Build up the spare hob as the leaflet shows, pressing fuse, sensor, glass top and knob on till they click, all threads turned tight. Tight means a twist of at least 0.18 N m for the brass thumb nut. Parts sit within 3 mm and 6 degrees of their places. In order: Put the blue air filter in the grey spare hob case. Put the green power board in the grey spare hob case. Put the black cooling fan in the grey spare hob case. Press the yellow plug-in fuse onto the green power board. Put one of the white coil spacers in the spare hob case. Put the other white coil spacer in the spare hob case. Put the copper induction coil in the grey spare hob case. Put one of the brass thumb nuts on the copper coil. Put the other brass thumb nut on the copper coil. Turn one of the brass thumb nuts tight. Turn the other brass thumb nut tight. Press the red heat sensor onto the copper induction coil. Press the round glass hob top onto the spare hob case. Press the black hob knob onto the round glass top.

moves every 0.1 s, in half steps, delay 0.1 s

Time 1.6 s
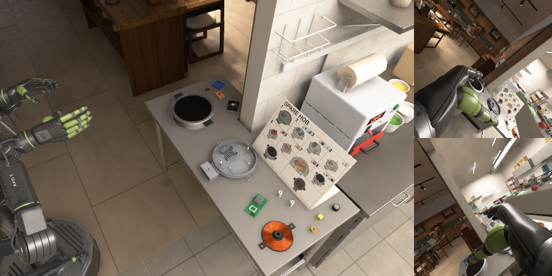C550 R392672427542515590586461466096t515488623i521606624m504606625r487607622l472604602e381707332 L342696479596508474474502404096t515512623i521394624m504394625r487393622l472396602e266747515

R498456501e502460499 L497456502e500458500
R498456501e500460500 L498456501e500458500
R496456501e500460500 L497456500e502458499
R496458501e500460500 L497458500e502460499
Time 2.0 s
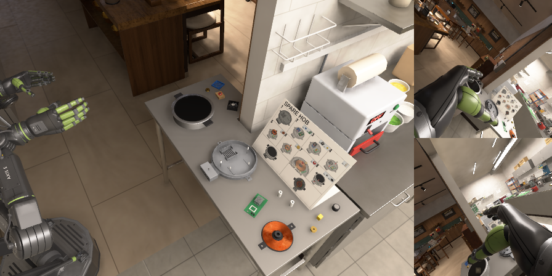C550 R392663427542515590586461466096t515488623i521606624m504606625r487607622l472604602e382698332 L342687479596508474474502404096t515512623i521394624m504394625r487393622l472396602e266738515

R497458500e502462499 L497460500e500460500
R497458500e502462499 L497460500e500460500
R496456501e500460500 L496458501e500460500
R496458501e500462500 L496458501e500460500
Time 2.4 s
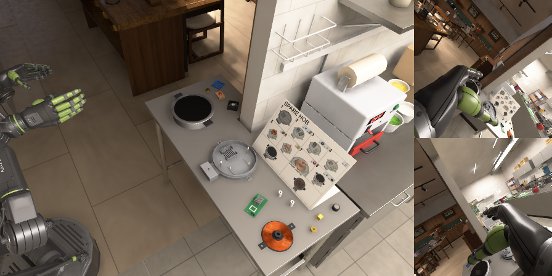C550 R392654427542515590586461466096t515488623i521606624m504606625r487607622l472604602e382689332 L342678479596508474474502404096t515512623i521394624m504394625r487393622l472396602e266729515

R497460500e502464499 L496460501e500462500
R496466498e504466499 L497464500e497466500
R494472499e504472499 L496472498e497472500
R496482501e503484500 L497484500e497484500
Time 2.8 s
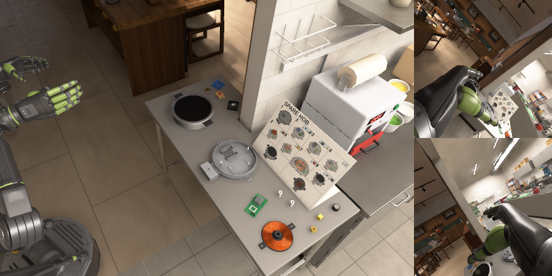C550 R392647427542515590586461467096t515488623i521606624m504606625r487607622l472604602e382682332 L342671479596508474474502404096t515512623i521394624m504394625r487393622l472396602e266722515

Re502494499
hold
R496496498
hold
hold
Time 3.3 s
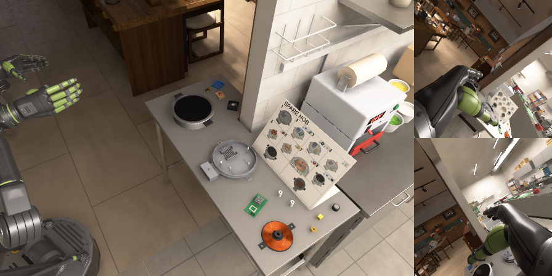C550 R392646427542515590586461466096t515488623i521606624m504606625r487607622l472604602e382681332 L342671479596508474474502403096t515512623i521394624m504394625r487393622l472396602e266721515

B501499500
B505496498
B513491495
B522485491
